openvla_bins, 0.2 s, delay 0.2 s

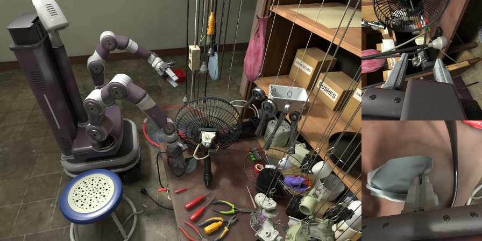R 8 222 1138, 30 87 39, -64 49 -59, 3. L -31 -224 1327, 63 70 -34, -2 45 89, 50. Camera 915, 0 -77 -64

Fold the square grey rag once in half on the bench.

128 128 128 128 128 128 16 128 128 128 128 128 128 135
